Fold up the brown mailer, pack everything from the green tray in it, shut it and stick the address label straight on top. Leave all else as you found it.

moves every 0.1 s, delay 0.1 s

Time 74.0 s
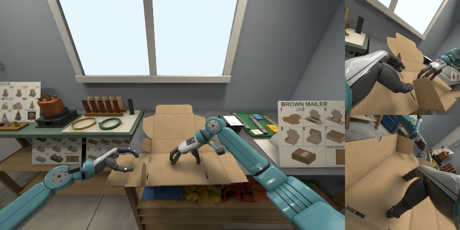C529 R512615344497600501400497500096t515487622i521604625m504607625e576587290 L457602334595531498495509401050t515486625i521421625m504421626e382598245 E500529

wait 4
Rt499506501m502492503
hold
hold
Rt499505501
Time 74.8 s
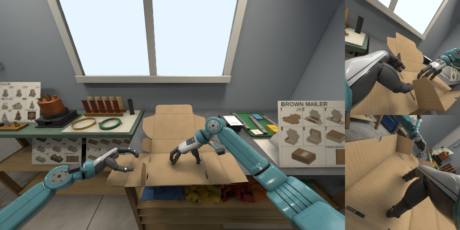C529 R512615344496600501400496500096t515488622i521604625m504606626e576587290 L457602334595531498495509401050t515486625i521421625m504421626e383598245 E500529

hold
hold
Rm502492501
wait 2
Rm502493501
hold
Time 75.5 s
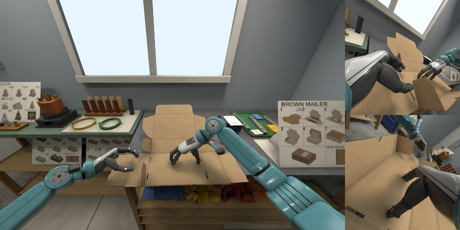C529 R512615344497600501400497500096t515488622i521604625m504606625e576587290 L457602334595531498495509401050t515486625i521421625m504421626e383598245 E500529

hold
hold
Rm503493502
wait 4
Rm502493503 L491505487498497497500t500498500i500502500m500502500
L482509472497493494500t500493500i500507500m500508500
L475512460497490491500t500488500i500512500m500512500
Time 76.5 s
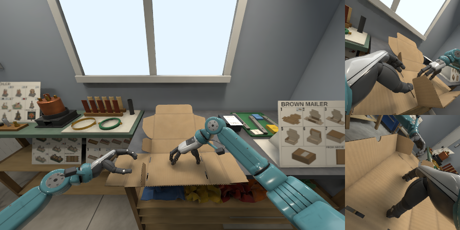C529 R512615344497600501400497500096t515488622i521604625m504606625e576587290 L453604329596527502500507400046t515484625i521423625m504423626e380598237 E500529

L473514456497489489500t500490499i500506500m500504499
L472514455497490489500t500499500i500501500m500502500
L473514457497490490500t500498500i500502500m500502500
L479519468498492492500t500491498i500508499m500505499
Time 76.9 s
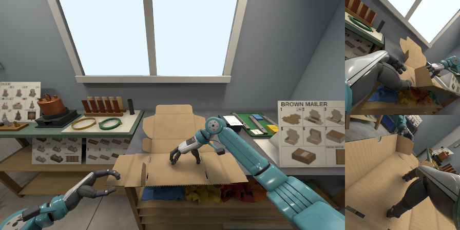C529 R512615344497600501400497500096t515488622i521604625m504606626e576587290 L442609311598513516516502401032t515477625i521429625m504430626e384600209 E500529

Rm502493501 L487524480499495495500t502476493i499517496m500509497
L495531493t500499500i500501500m500501500
L499534502499500499500t499507502i500495501
L500525514
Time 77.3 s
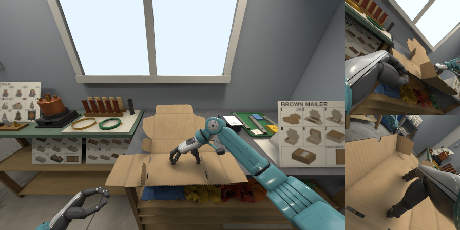C529 R512615344497600501400497500096t515488622i521604625m504606625e576587291 L439620306597509521521500402018t516468623i521436625m504434625e395607202 E500529

L499512523
L500500525e493503524
L501491521500501501500e488497520
L502476513500503500500e481489516
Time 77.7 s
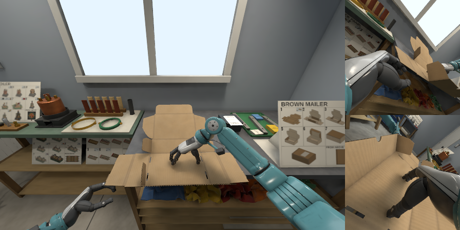C529 R512615344497600501400497500096t515488622i521604625m504606625e576587290 L439621315598508520520500402025t515473624i521433625m504433625e393609211 E500529

L503463508500506502500e472480515
L507456508499509509500
Rt500505501 L513455510499510517500
L519458512503513522500i501499501
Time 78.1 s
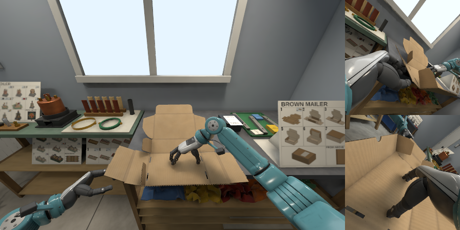C529 R512615344497600501400497500096t515488622i521604625m504606625e576587290 L442605318597521508508501400025t515473624i521434625m504433625e377594221 E500529

L521463512509518524500
L522470513514522523500
L523475512517524520500
L526480511521525516500
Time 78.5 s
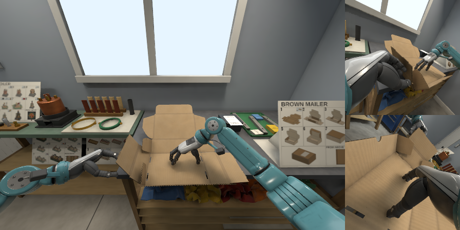C529 R512615344497600501400497499096t515488622i521604625m504606625e576587291 L451593321585552487476516404025t515474624i521434626m504433625e372584241 E500529

L528484510523525513500i500498500
L529489508525524510500
L526491506522521506500
L504490502506506501500
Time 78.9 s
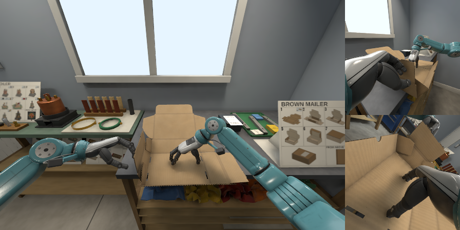C529 R512615344497600501400497499096t515488622i521604625m504606625e576587290 L461588324569570482442539428026t515474624i521433626m504433625e382590258 E500529

L479486500489490498500
Rm501493502 L462481499487490502500
L459477502494498507500
L469476505499504511500i500499500
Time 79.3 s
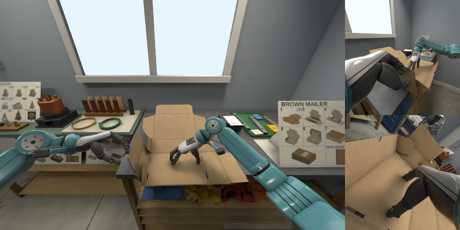C529 R512615344497600501400497499096t515488622i521604625m504606625e576587291 L449580324568570479447528420026t515474624i521432626m504433625e376582255 E500529

L483478507500507514500
L502478511499508518500i500501500
L515478513498508521500
L514485510499505515500
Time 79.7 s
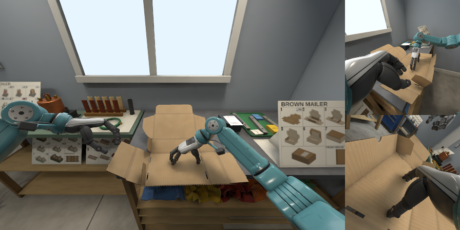C529 R512615344497600501400497499096t515488622i521604625m504606625e576587291 L447571327547584472434512426026t515474624i521432626m504433625e380572270 E500529

L505494505500502506500
hold
hold
hold
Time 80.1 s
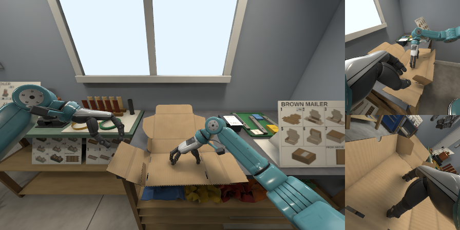C529 R512615344497600501400497499096t515488622i521604625m504606625e576587291 L448569328542586471432509427026t515474624i521433626m504433625e382570273 E500529

hold
Rm502493503
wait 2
L500501501
hold
Rm502494501
hold
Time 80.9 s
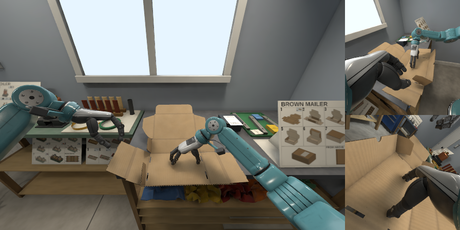C529 R512615344496600501400496499096t515488622i521604625m504606626e576587290 L448569328542586471432509427026t515474624i521433626m504433625e382570273 E500529

hold
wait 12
Rm501494501
R502513498t500513504i500498501 L502502503500501501500t500502500i500498500m500497500
R505506497499499498500t500517503i500492500m500491500 L514507508503508504500t500508500i500492500m500492500
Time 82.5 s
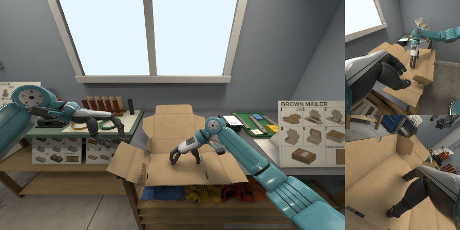C529 R512615344497600501400497499096t515488622i521603625m504606625e576587291 L448569328541586471431509428027t515474624i521432626m504432625e382570274 E500529

R511498497499498498500t500519502i500489500m500487500 L528512514507516508500t501513500i500487500m500487500
R526497498t501516501i500489499m500487500 L540517519510523511500t501517500i500483500m500484500
R540499500499499500500t501511500i500489500m500488500 L545519521512526512500t500518500i500483500m500482500
R552500501t500509500i500487500m500488500 L548520519513526512500t500518500i500482500m500482500
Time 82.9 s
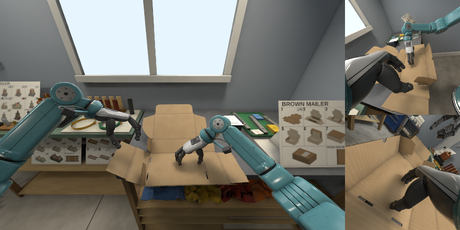C529 R523614342499600500400499497069t515507625i521589625m504592625e582586288 L462576335520594473412505452062t515491625i521414626m504415626e397569287 E500529

R555500502t500505500i500494500m500488500 L549522516514524510500t500518500i500484500m500482500
R551500501t500504500i500495500m500495500 L549523511514522507500t500515498i500489499m500485500
R542501501t500503500m500496500 L548524507514519504500i500492498e533502512
R525501501t501513499i500490500m500497500 L542527504513515502500e525506506
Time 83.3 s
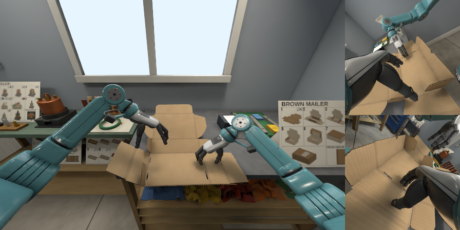C529 R543614343498600500400498497054t515513625i521581625m504582625e592585284 L482586341503599489401501484096t515511623i521397625m504395626e415568296 E500529

R509501500t500501500i500499500m500498500 L534530503511512501500
Rt500506500i500496500m500497500 L522538501507508500500
R500499500499502499500t500495500i500504500m500499500 L511546500503504500500
R505490499493511500500 L503549500
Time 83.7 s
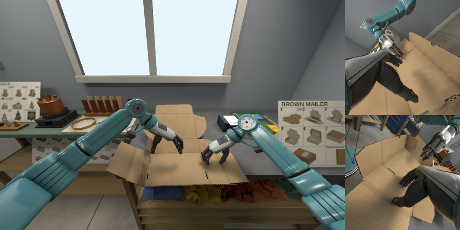C529 R546614343499600499400499498044t515518624i521577625m504578625e593584284 L492601342501600499400501497096t515512623i521394624m504394626e421575296 E500529

R510480498487521502500t500496500i500503500m500501500 L500546500
R514479496484526507500 L500538500
R515485495483527512500 L500528500
R516492494483526516500 L499516500
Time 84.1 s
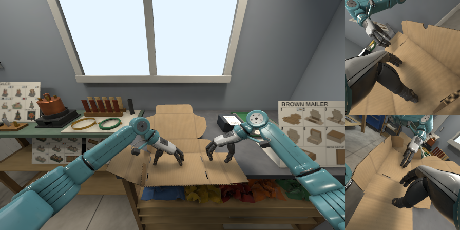C529 R550606341486597481406493532050t515514624i521579625m504579625e598584281 L493615343503600500400503497096t515512623i521394624m505394625e422582293 E500529

R515498494484524518500 L499515499
R515501493486523520500 L498515500499500502500
R515502492487523521500 Lt501499501
R515504492487523522500 Lm499498501
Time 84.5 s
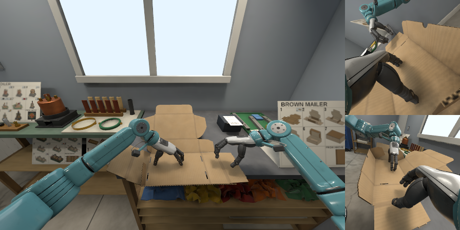C529 R555605337452583472427479565050t515514624i521579625m504579625e605591270 L493615343503600502400503497096t515514622i521394624m505395625e421582293 E500529

R514505492487522522500e514519462 Lt501498501
R513505490487522522500
R513506488487522522500 Lm499497501
R512507485487522523500 Lt501497500
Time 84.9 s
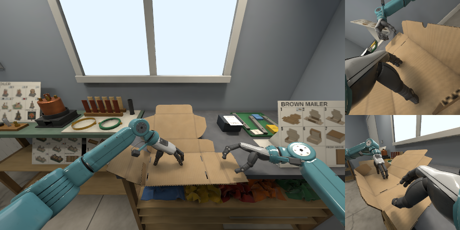C529 R560605333421557480460475588050t515514624i521579625m504579625e610599253 L493615343504600502400504497096t515513623i521394624m505395625e421582293 E500529

R510508482488522522500
R505511474490519519500 Lm498497501
R499512469493515515500
R490509475497509510500 Lt501496501
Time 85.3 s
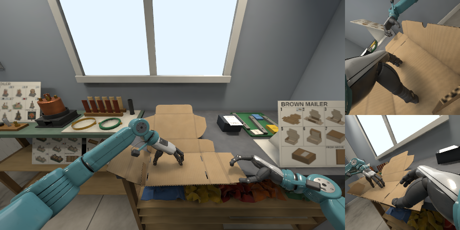C529 R562607323405531499493482598050t515514624i521579625m504579625e608606230 L493615343503600502400503497096t515513622i521394624m505394625e421582293 E500529

R481505486499504505500 Lt501496501
R475501499 Lt501495501
R473498508 Lt501494502m498498502
R480494520500499500500 Lt501493502
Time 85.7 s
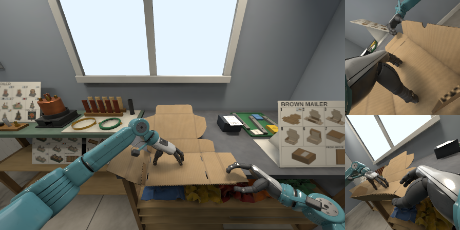C529 R552608321404527502497483598050t515514624i521579625m504579625e605609226 L493615343503600502400503497096t515513622i521394624m504393625e421582293 E500529

R487491528500497500500
R486490532500496498500 Lt501494501
R480492530500495495500 Lt501495500
R473495525500495490500 Lm498498500
